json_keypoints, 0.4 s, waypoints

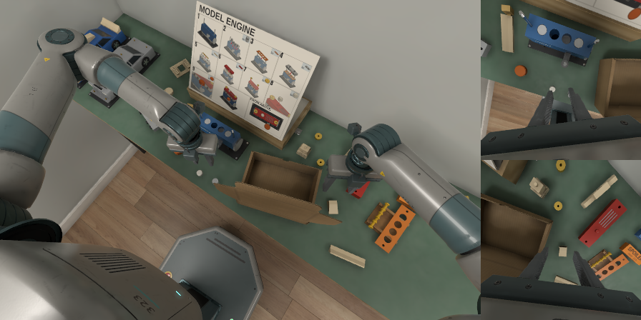R 548 -280 951, -10 -4 -99, 41 -91 0, 64. L 424 127 951, 0 1 -100, 38 -93 -1, 40. Base. Camera 270 -159 1698, 27 23 -94, 50 -86 -7
{"right": {"points": [560.2, -275.1, 1070.4, 530.3, -242.2, 951.3, 565.0, -318.3, 951.0]}, "left": {"points": [423.9, 125.7, 1071.4, 435.4, 98.9, 951.2, 412.9, 154.1, 951.5]}, "base": [0.0, 0.0, 0.000]}

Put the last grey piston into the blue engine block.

{"right": {"points": [551.4, -417.4, 1062.6, 552.0, -375.4, 942.6, 545.4, -458.8, 942.6]}, "left": {"points": [398.6, 81.8, 1035.0, 407.8, 54.0, 914.9, 388.2, 110.3, 915.2]}, "base": [0.0, -0.1, 0.000]}
